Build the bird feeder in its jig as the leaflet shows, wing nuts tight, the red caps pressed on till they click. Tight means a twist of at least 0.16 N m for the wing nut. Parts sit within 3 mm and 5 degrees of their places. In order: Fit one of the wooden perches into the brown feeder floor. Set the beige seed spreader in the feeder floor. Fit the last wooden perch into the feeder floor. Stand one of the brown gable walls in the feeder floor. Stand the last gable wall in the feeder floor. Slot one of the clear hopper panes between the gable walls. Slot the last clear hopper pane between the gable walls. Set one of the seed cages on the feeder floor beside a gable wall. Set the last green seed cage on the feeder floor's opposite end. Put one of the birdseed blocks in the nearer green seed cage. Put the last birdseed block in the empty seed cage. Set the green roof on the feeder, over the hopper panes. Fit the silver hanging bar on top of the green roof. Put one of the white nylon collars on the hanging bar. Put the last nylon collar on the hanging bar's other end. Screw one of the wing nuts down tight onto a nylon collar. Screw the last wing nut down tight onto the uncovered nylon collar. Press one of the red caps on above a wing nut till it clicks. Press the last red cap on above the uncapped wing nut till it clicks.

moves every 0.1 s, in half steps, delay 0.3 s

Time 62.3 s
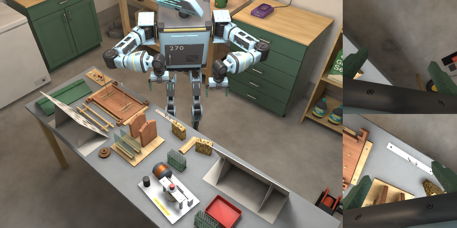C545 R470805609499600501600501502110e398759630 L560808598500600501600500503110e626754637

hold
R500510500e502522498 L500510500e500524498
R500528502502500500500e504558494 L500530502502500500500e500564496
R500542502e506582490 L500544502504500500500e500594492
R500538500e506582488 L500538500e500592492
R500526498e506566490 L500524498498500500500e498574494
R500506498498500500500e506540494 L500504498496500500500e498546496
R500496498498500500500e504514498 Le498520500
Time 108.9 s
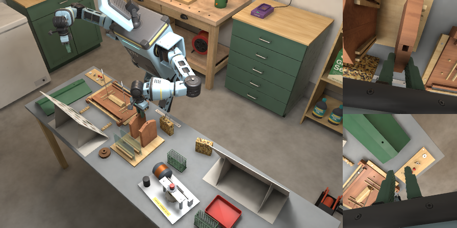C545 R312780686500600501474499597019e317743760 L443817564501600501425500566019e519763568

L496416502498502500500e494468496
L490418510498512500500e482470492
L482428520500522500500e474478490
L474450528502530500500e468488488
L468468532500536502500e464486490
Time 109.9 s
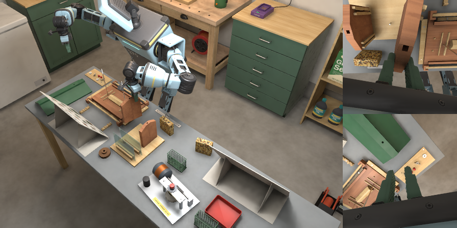C545 R312779686500600501474499597019e317743759 L435788572501600500451500587019e507753564

L468482534500538500500e462478496
L468480534500538500500e462472498
L468476534500538500500e460478498
L468478534500538502500e460480500
L468480532500538502500e462468504
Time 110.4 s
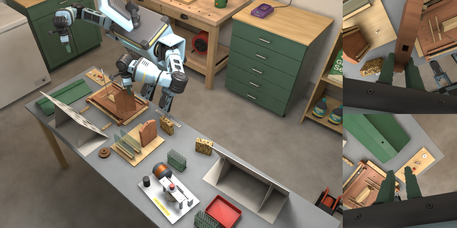C545 R312780686500600501474499597019e317743759 L426783581501600500486500599019e496749563

L468478534500538500500e460464506
L468480534500538500500
L466480534500538502500e456480506
Re500500500 L466480534500538502500e462470510
L468478534500538500500e458470512
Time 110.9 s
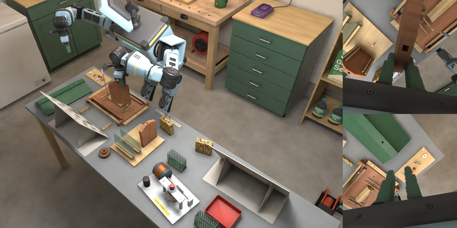C545 R312779686500600501474499597019e317743759 L416777592501600500527500596019e484742563

L470480534500538500500e458482510
L468480534500538502500e454486511
L468480534502538500500e460474516
L468480534502538500500e462466520
L468480534500538502500e462476518
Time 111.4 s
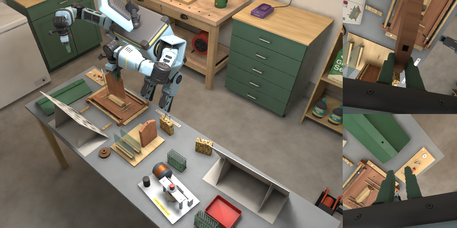C545 R312780686500600501474499597019e317743760 L408772600501600500556500583019e473736566

L468478534500540502500e458484518
L468480534500538500500
L468480534500538500500e458488520
L466480534500538502500e464472526
L468480534500538500500e468472526
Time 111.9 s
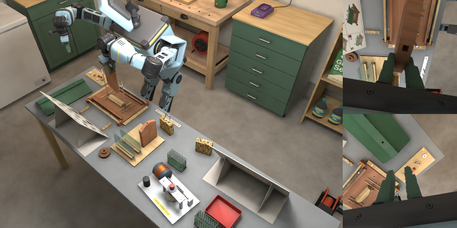C545 R312780686500600501474499597019e317743759 L399766609501600500583499556019e461730571

L468480534500538500500e462482526
L468484532500538500500
L468480532500538502500e466482528
L468480534500538502500e470474532
L468480536500538500500e466480534
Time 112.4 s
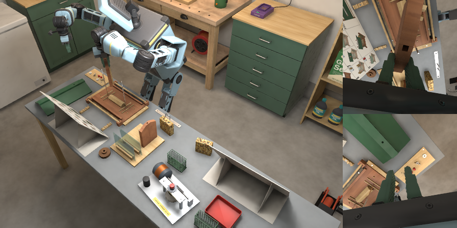C545 R312780686500600501474499597019e317743760 L390761618501600500597499523019e451725578

L468482534500538500500e466490530
L468482534500538500500e472484532
L468480534500540500500e474476538
L468480534500538500500e470484538
L468480534502538502500e466494534
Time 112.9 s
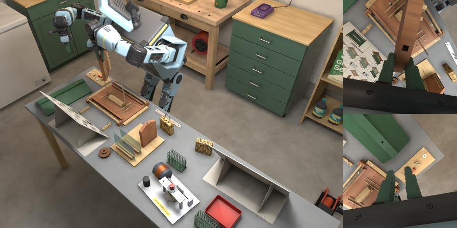C545 R312780686500600501474499597019e317743759 L381756627501600499599499486019e442719587

L468480534502538502500
L468482532500538500500e468492540
L470484532500538500500e476482544
L474494528500530500500e482486536
L482504520500522500500
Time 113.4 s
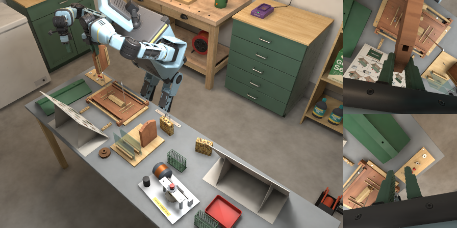C545 R312780686500600501474499597019e317743759 L372751636500600500587500451019e433717597

L490504508
L498502502500504500500
hold
hold
L500510500
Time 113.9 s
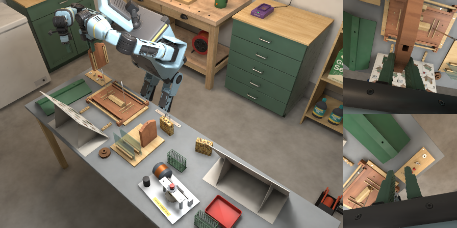C545 R312780686500600501474499597019e317743759 L367750641500600499575499434019e430715603

L502522498502498500500
L502522498
L500514500
L500510500
L500510502
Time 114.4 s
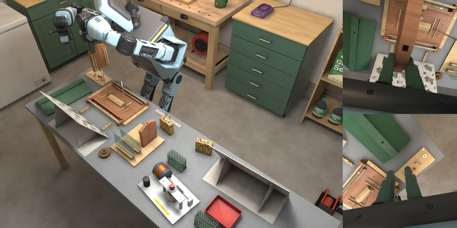C545 R312780686500600501474499597019e317743760 L367753641500600500575500434019e430717601

L500506500
hold
hold
hold
L500524500
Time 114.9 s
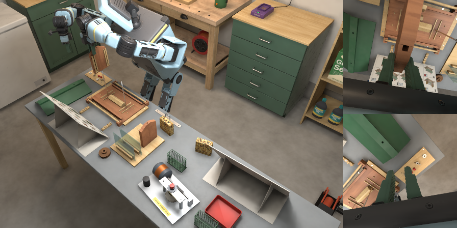C545 R312780686500600501474499597019e317743760 L367756641500600500575500434019e429718600

L500552500
L500574500500500500500
L500582500
L502588500e496532482
L500588500
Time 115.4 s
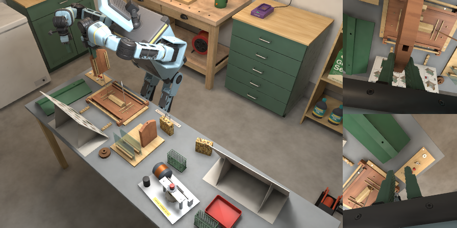C545 R312780686500600501474499597019e317743760 L367768641500600500575500434019e429723597

L500588500
L502588502
L500588502
L500588500
L502580500
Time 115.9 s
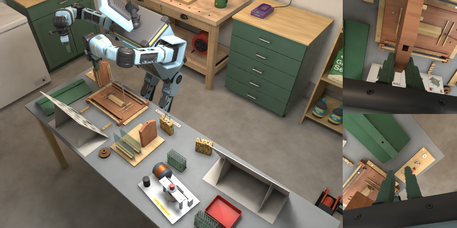C545 R312780686500600501474499597019e317743760 L367791641500600500575500434019e427734593

L500570500
L500552502
L502534500
L500522500
L500518500
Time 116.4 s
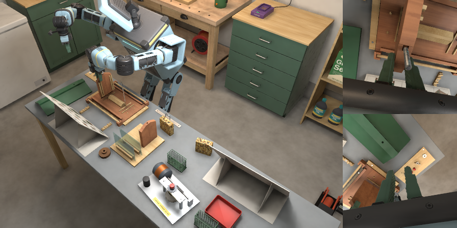C545 R312780686500600501474499597019e317743760 L367811641500600500575500434019e424745592

L500510500
hold
hold
L500502500500500500515
hold
hold
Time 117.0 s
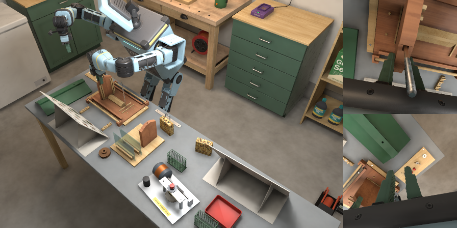C545 R312780686500600501474499597019e317743760 L367815641500600500575499434019e424747592

hold
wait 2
L500474498e504480500
L500446498e508466500
L504424496e512460498
L512420486500500500508e520456492
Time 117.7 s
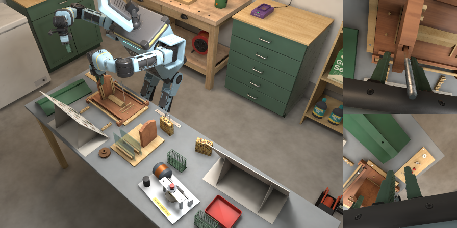C545 R312780686500600501474499597019e317744759 L367815641500600500575499434034e424745592

L532446458
L551476431
L563500417
L565506415
L565508417e583506445
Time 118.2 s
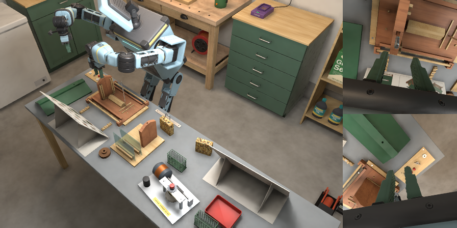C545 R312780686500600501474499597019e317743760 L372798635500600500575500434042e433737585

L565506417e589500451
L565504417
L565506417
L565506415
L565506417
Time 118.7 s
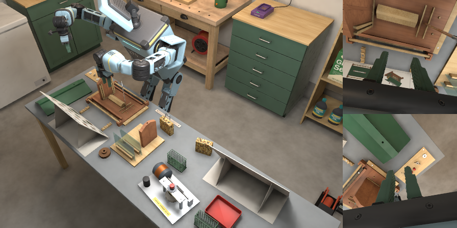C545 R312780686500600501474499597019e317744760 L390799612500600500575500434042e457738570

L565506417e590508483
L565506417
L565506417
L565506417
L565506415
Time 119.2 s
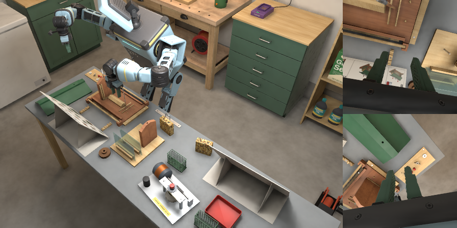C545 R312780686500600501474499597019e317744759 L408801589500600501575501434042e483742563

L565506415e574514507
L565506417e566510511
L565504419e562510513
L567506417
L567508417
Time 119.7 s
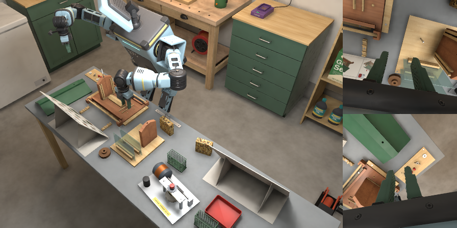C545 R312780686500600501474499597019e317744759 L426803566499600501575501434042e504747564

L563506421
L557504427
L545504442
L530502462
L514500482
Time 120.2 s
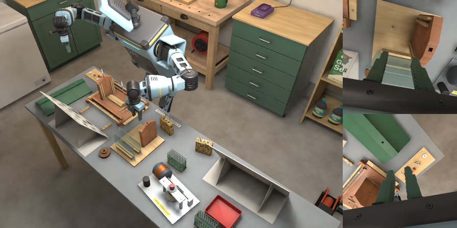C545 R312780686500600501474499597019e317743760 L443804544499600501575502434042e517751568

L504500494
hold
hold
L498516500
L498534500498500498500
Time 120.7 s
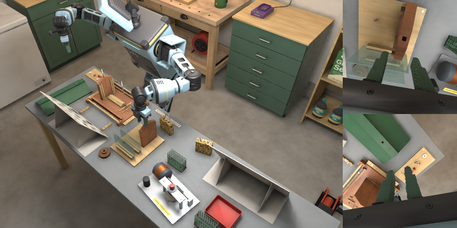C545 R312780686500600501474499597019e317743760 L449805537499600501575501434042e519752568

L500544500e496502498
L500544500e496504498
L500534500
L500528500
L500512500
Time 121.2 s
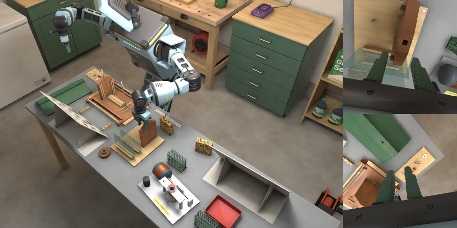C545 R312780686500600501474499597019e317743760 L449813537500600500575500434042e518753568

L500504500
hold
L500500500500500500467
hold
hold
hold
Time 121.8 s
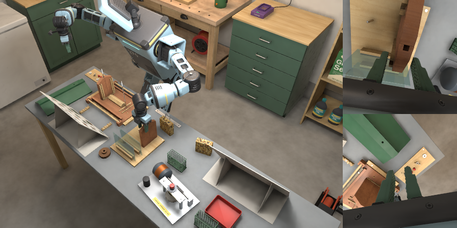C545 R312780686500600501474499597019e317743760 L449817537500600500575500434041e518754568

hold
hold
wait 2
L500474500
L500448500
L500430500
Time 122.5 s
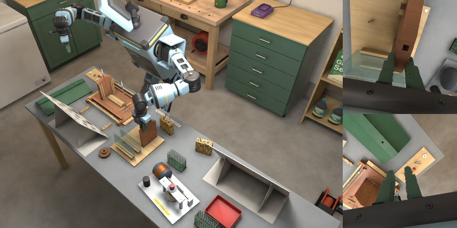C545 R312780686500600501474499597019e317743760 L449816537500600500575500434019e518754568

L500424502
L494412508
L488410518e488470498
L474422542e482468500
L459438566e476470496
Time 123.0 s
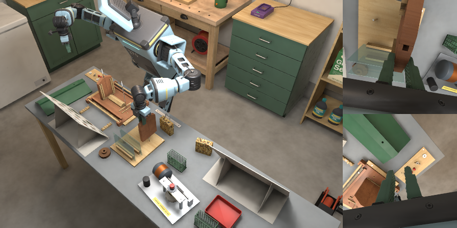C545 R312780686500600501474499597019e317743760 L448798538500600500575500434019e518750568

L453450577e470476494
L451450577e470470496
L451454577e464468496
L451454577e458468496
L451454579e452464497
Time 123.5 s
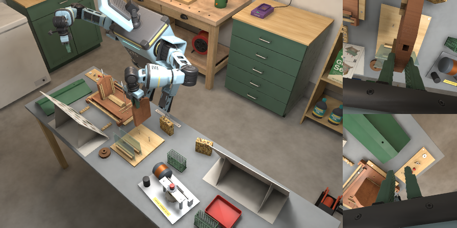C545 R312780686500600501474499597019e317743760 L438781554500600500575500434019e512742567

L451452579e452464499
L451452577e446458503
L451454577e442456507
L451454579e440456511
L451454579e436460513
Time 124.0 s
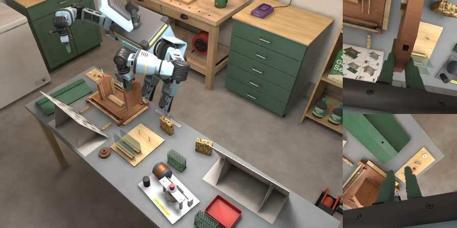C545 R312780686500600501474499597019e317743759 L425768576501600500575499434019e499731567

L451450577e438456519
L453454577e438454525
L455456576e440458527
L459460568e444462529
L469478550e460476522
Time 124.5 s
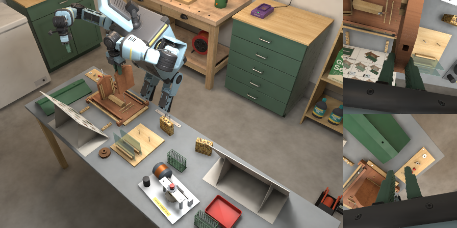C545 R312780686500600501474499597019e317744759 L411754599501600499575499434019e481719572

L482496530e476490512
L492502512e490496504
hold
hold
hold
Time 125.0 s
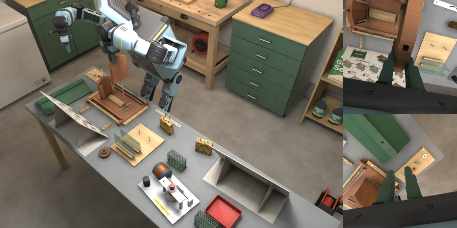C545 R312780686500600501474499597019e317743759 L405750609501600499575499434019e471713577

L500510500502500500500
L500520500
L500522498
L500514500
L500510500
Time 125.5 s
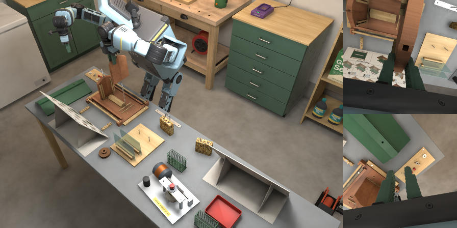C545 R312780686500600501474499597019e317743760 L405753609501600500575500434019e472715576

L500510500
hold
hold
hold
L500524502
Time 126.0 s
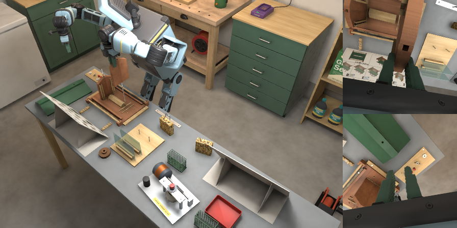C545 R312780686500600501474499597019e317743760 L405756609501600500575500434019e472716575

L500552500e500518490
L500574498e500526486
L500582500e496532484
L502588500e496536482
L502588500e494540482
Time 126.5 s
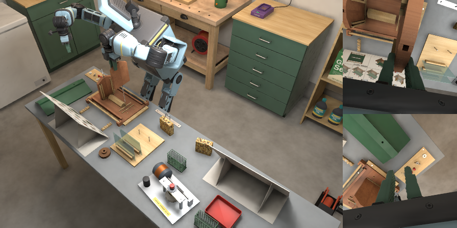C545 R312780686500600501474499597019e317743759 L405766608501600500575499434019e472720573

L500588500e490538486
L500588500e488538488
L500588502e488540488
L502588502e484544490
L502580500e486542490
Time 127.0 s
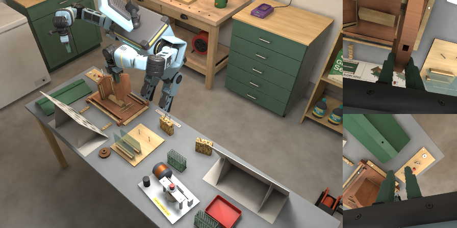C545 R312780686500600501474499597019e317743760 L405793608501600500575499434019e469730569

L500568500e490532494
L500554500
L500534500
L500522500
L500518500
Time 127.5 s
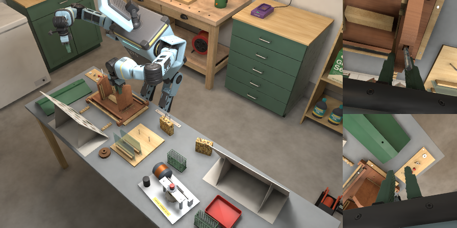C545 R312780686500600501474499597019e317744759 L405812608501600500575499434019e466740566

L500510500
hold
hold
hold
L500504500500500500515
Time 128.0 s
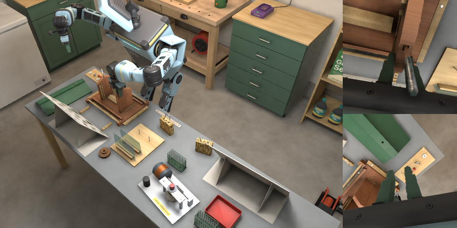C545 R312780686500600501474499597019e317743759 L405815609501600500575499434019e465742566

hold
hold
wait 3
L500472500
L500442498
Re500500500 L502424494500496500500e518458506
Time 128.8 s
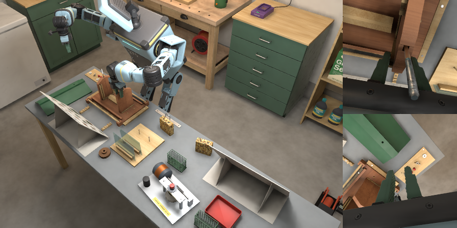C545 R312780686500600501474499597019e317743759 L405816609501600500575499434034e465743566

L506424484500492500492e522458508
L512452462500480500500
L519488442500468498500
L523508432500462498500
L523514430500462500500
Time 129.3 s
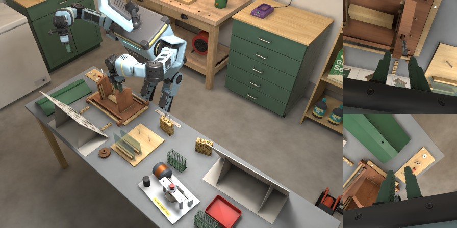C545 R312780686500600501474499597019e317744759 L406800606500600500578500438026e472734567

L523516432500462500500
L523516432500462500500e544512494
L523516430500462500500e542510496
L521514430498462500500e534508498
L523516432498462500500e532512498
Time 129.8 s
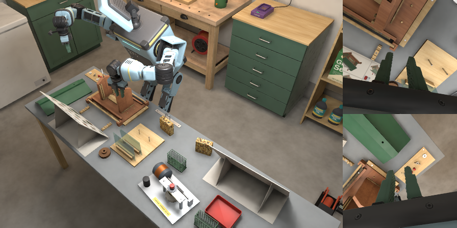C545 R312780686500600501474499597019e317744759 L412802588501600501595499469026e485738564

L523514432500464500500e530514498
L523516432500464500500e528514498
L523516432500462500500e524510502
L523516432500462500500
L521514430498462500500
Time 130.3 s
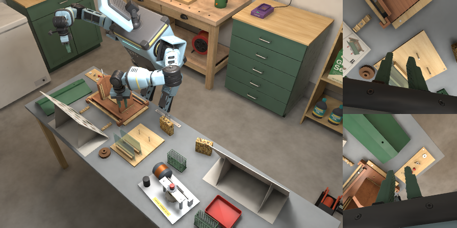C545 R312780686500600501474499597019e317743760 L418806569501600501600499505026e494742564

L523514430498462500500
L523516432500462500500
L523516432500464500500
L523516432498464500500
L521514432498462500500
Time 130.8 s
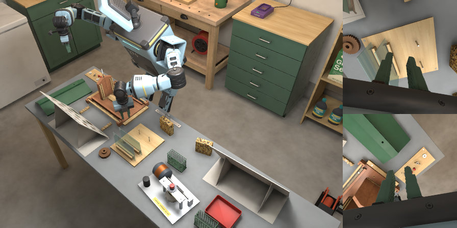C545 R312780686500600501474499597019e317744759 L424810550500600501591499540026e498745563

L521514434500462500500e494506498
L519512444500468500500e492504498
L514508458498478500500e494504498
L506506478498488500500e496498500
Le498500500
